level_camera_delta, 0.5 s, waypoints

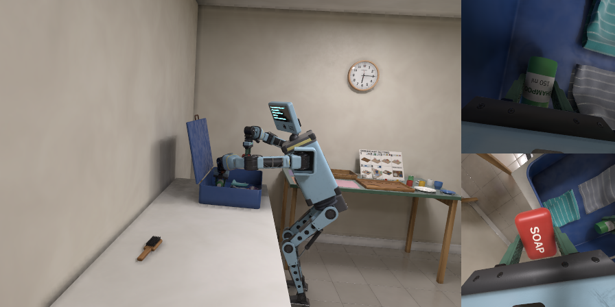R 167 431 2633, 0 100 0, -35 0 -94, 60. L -41 623 2409, -5 92 38, 99 10 -10, 49. Base. Camera 662, 1 16 99, 100 -6 0

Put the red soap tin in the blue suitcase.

R500499500500500500496 L499513500500500500495 B500500500
